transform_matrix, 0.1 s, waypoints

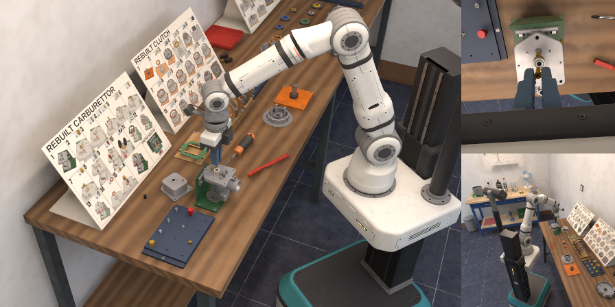R 514 -168 1018, 0 0 -100, -80 -61 -1, 8. Base. Camera 1066 941 2119, -36 -66 -66, -88 47 0
matrix: 0.605 -0.796 0.004 0.514 -0.796 -0.605 0.004 -0.168 -0.001 -0.006 -1.000 1.018; gripper: 0.008
base: 0.000 0.000 0.000

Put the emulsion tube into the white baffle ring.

matrix: 0.602 -0.798 0.003 0.513 -0.798 -0.602 -0.003 -0.170 0.004 0.000 -1.000 1.010; gripper: 0.005
